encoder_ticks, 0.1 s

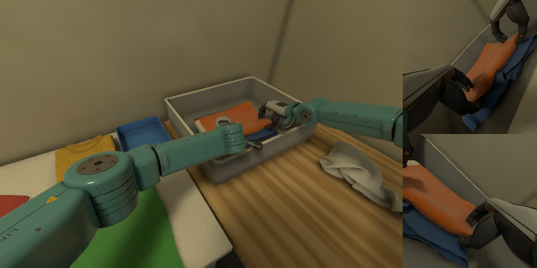R joints 99 43 -113 62 88 -11 14, 739 -326 59, 32 8 -95, 92 23 33, 36, tips 15 21 124, 21 72 125, 4 72 125. L joints 84 -16 -89 49 17 -64 80, 661 -132 56, 32 -1 -95, -94 4 -32, 36, tips 15 -21 124, 21 -72 125, 4 -73 125. Torso joints 219. Base. Head -6 41. Camera 189 -8 500, 75 -8 -66, -10 -99 0
3176,2541,758,2753,3049,1922,2207,36,15,21,124,21,72,125,4,72,125,3000,1863,1034,2600,2246,1318,2963,36,15,-21,124,21,-72,125,4,-73,125,219,0,0,2048,1982,2519

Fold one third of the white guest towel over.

3179,2542,759,2756,3047,1919,2209,36,15,21,124,21,72,125,4,72,125,3002,1865,1036,2604,2248,1315,2962,37,15,-21,124,21,-72,125,4,-74,125,219,0,0,2048,1983,2519
